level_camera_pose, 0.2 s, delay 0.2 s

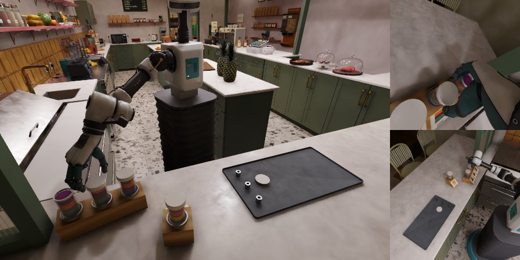R -321 408 451, 0 100 0, -44 0 -90, 69, tips 15 4 125, 23 89 125, 7 89 126, -10 41 63, -21 39 57. Base. Camera 580, -1 48 88, 100 2 0
R420602363500600500456500410069t500500500i500500500m500500500r500500500l500500500 B500500500

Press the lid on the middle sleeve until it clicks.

R416601356500600500456500410069i500501500r500500502l500500502
